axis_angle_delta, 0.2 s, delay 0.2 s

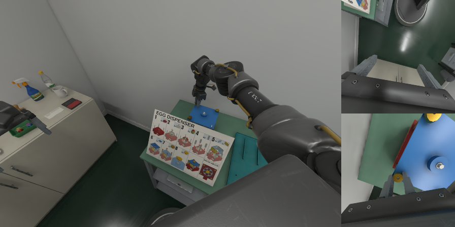R 654 -446 165, -1 0 -100, -98 18 1, 25. L 430 280 439, 0 0 -100, -71 71 0, 110. Base. Camera 125 -30 751, 63 -26 -73, -38 -93 0

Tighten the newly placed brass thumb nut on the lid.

right position: 0.0 -0.1 0.2; rotation: 0.00 -0.01 -1.00 55.0; gripper: 1.7
left position: 0.0 0.0 0.0
base: 0.0 0.0 0.0
